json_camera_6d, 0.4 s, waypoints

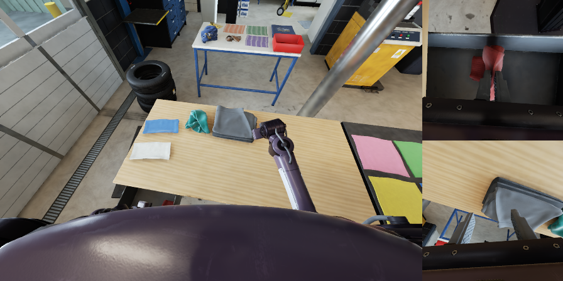R 259 -35 739, 14 4 99, -96 25 12, 60. L -298 398 774, 39 40 83, -17 91 -36, 6. Base. Head 0 58. Camera 1643, 0 -53 -85
{"right": {"position": [0.259, -0.035, 0.739], "rotation": [0.239, 0.969, -0.070, -0.961, 0.246, 0.123], "gripper": 0.060}, "left": {"position": [-0.298, 0.398, 0.774], "rotation": [0.903, 0.001, -0.431, -0.175, 0.915, -0.364], "gripper": 0.006}, "base": [0.000, 0.000, 0.000], "head": [0.001, 1.011]}

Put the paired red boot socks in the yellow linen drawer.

{"right": {"position": [0.259, -0.035, 0.739], "rotation": [0.239, 0.969, -0.069, -0.961, 0.246, 0.123], "gripper": 0.060}, "left": {"position": [-0.308, 0.484, 0.801], "rotation": [0.911, -0.035, -0.412, -0.179, 0.865, -0.469], "gripper": 0.006}, "base": [0.000, 0.000, 0.000], "head": [0.001, 1.011]}
